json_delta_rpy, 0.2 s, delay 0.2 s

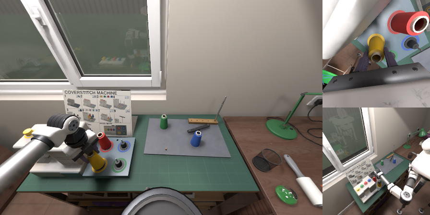R 503 318 139, 0 -1 -100, 87 -50 0, 42. Base. Head 0 42. Camera 254 0 659, 74 0 -67, 0 -100 0

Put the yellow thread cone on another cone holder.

{"arm": {"position": {"x": 0.7, "y": -0.3, "z": -0.4}, "grip": 0.53}}
